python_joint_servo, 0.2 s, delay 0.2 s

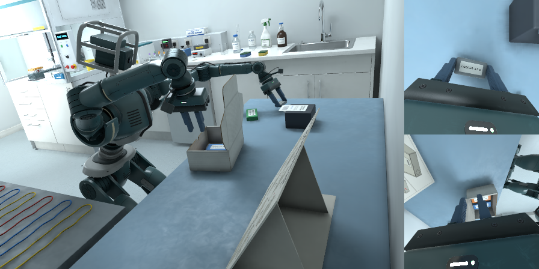R joints 130 42 -121 58 -46 100 -78, 528 -319 228, -1 31 -95, -100 -6 -1, 25. L joints 99 54 -101 55 106 -59 -19, 651 455 45, 51 -15 -85, -29 -96 0, 69. Torso joints 242. Base. Camera 898 -1090 546, -39 84 -37, 92 36 -15
right.servo_j([2.274, 0.727, -2.110, 1.015, -0.810, 1.745, -1.363])
right.gripper.move(0.025)
left.servo_j([1.720, 0.946, -1.766, 0.963, 1.858, -1.028, -0.338])
left.gripper.move(0.069)
torso.move(0.242)
base.move(0.000, 0.000, 0.000)

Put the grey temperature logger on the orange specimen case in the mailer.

left.servo_j([1.784, 0.928, -1.735, 0.931, 1.841, -1.122, -0.333])
left.gripper.move(0.064)
